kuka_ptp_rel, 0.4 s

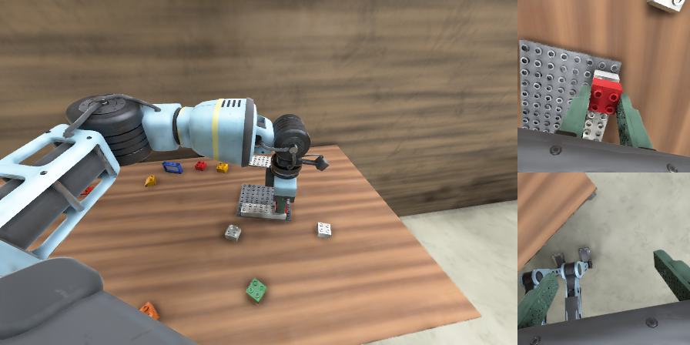R joints 140 78 -81 131 -71 106 -125, 362 -350 201, 1 0 -100, 0 -100 0, 110. L joints 128 24 -98 92 -86 83 -7, 538 86 57, 0 0 -100, -96 -27 0, 30. Torso joints 307. Base. Head 21 42. Camera 223 30 454, 69 27 -67, 36 -93 0

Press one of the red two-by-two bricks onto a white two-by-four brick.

L: PTP_REL {A1 -0.62, A2 -0.05, A3 -0.33, A4 -0.10, A5 -0.56, A6 -0.55, A7 0.00}
L: GRIP(0.3)
